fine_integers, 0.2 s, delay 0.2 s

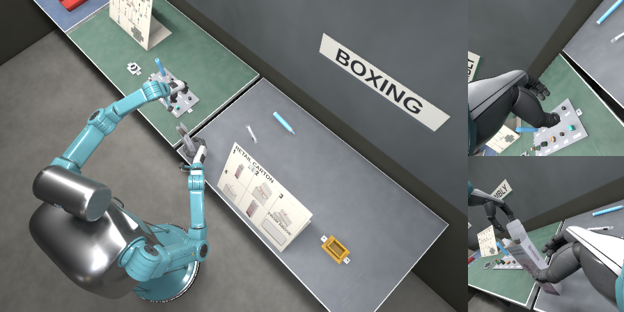R 557 30 933, 15 93 -34, 99 -15 1, 42, tips 15 19 124, 21 75 126, 4 76 125. L 695 190 1021, 5 21 -98, -100 4 -4, 46, tips 15 -17 124, 21 -78 125, 4 -77 125. Base. Camera 266 -613 2217, 26 31 -91, 61 -78 -9
55655,3005,93261,-15944,-13705,-11212,4181,1516,1851,12433,2104,7509,12561,419,7555,12517,69496,18985,102075,-20547,21301,1742,4584,1537,-1675,12448,2108,-7777,12542,422,-7742,12538,0,0,0

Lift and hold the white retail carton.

56236,6450,91969,-15959,-13595,-11277,3972,1519,1976,12434,2103,7393,12552,419,7421,12517,69498,18977,102056,-20550,21308,1743,4563,1533,-1675,12447,2105,-7710,12466,420,-7731,12540,0,-1,0
